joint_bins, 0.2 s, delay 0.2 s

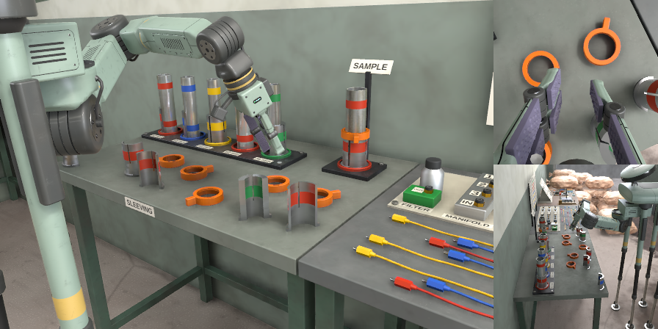R joints -43 108 72 138 89 82 107, 578 -193 125, 39 -17 -91, -44 -90 -3, 32. Torso joints 618. Base. Camera -148 -756 412, 71 62 -34, 65 -76 -5

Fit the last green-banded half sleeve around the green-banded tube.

128 128 129 127 128 128 129 68 128 96 129 128
